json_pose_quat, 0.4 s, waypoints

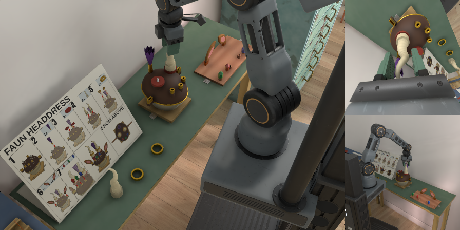R 431 -191 252, 1 0 -100, -70 72 0, 39. Base. Camera 32 754 1152, 24 -58 -78, -92 -38 0
{"arm": {"position": [0.431, -0.191, 0.252], "rotation": [0.003, -0.377, 0.926, 0.001], "gripper": 0.039}, "base": [0.000, 0.000, 0.000]}

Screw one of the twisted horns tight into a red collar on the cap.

{"arm": {"position": [0.432, -0.191, 0.252], "rotation": [0.001, -0.755, 0.655, -0.001]}, "base": [0.000, 0.000, -0.001]}
